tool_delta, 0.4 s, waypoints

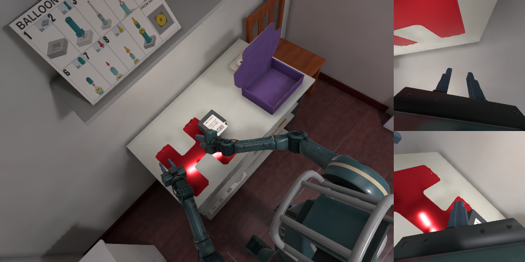R -220 1124 515, -74 43 52, 9 -70 70, 0. L -380 1107 379, -57 29 77, -81 -33 -48, 36. Base. Camera 1247, -18 88 43, 98 20 0

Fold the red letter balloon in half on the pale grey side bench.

R472490505520467458501 L535416522536546487500 B500500500
